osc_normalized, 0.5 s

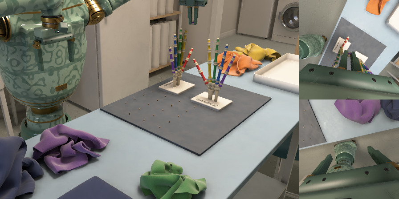R 381 -156 1040, 0 0 -100, 0 -100 0, 110. L 512 452 1108, -1 14 -99, 96 28 3, 11. Base. Camera 1269 -737 1391, -58 70 -43, 76 65 2

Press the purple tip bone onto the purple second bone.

[0.000, 0.000, 0.000, 0.000, 0.000, 0.000, -1.00, -0.077, -0.696, -0.052, 0.169, 0.038, -0.288, 1.00, 0.000, 0.000, 0.000]
